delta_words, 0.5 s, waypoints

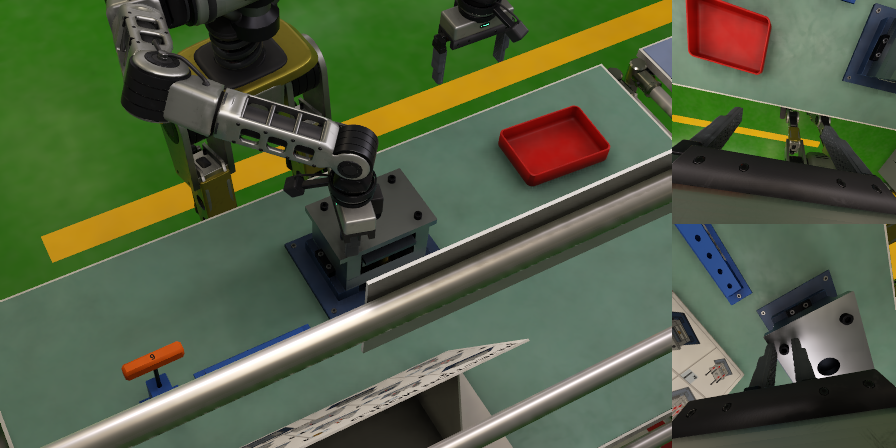R 46 1307 957, 0 100 0, -22 0 97, 22. L 248 1241 1281, 0 100 0, -89 0 -46, 110. Base. Camera 2374, 2 80 60, 100 -2 0

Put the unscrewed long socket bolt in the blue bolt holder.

R ccw 49 close 22 L right 0
